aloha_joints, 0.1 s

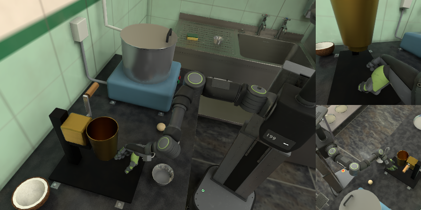R joints 97 77 69 97 37 78 -28, 526 -466 62, 59 -18 -79, -29 -96 0, 55, tips 16 14 114, 25 85 113, 6 86 115, -11 87 112, -28 83 97. Torso joints 765. Camera 817 -171 781, -63 -36 -69, -57 82 9
[1.689, 1.351, 1.200, 1.686, 0.648, 1.361, -0.494, 0.66, 0.016, 0.014, 0.114, 0.025, 0.085, 0.113, 0.006, 0.086, 0.115, -0.011, 0.087, 0.112, -0.028, 0.083, 0.097, 0.765]

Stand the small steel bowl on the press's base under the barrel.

[1.730, 1.431, 1.205, 1.886, 0.628, 1.464, -0.480, 1.00, 0.016, -0.005, 0.112, 0.025, 0.102, 0.109, 0.006, 0.105, 0.113, -0.011, 0.104, 0.109, -0.029, 0.098, 0.091, 0.765]
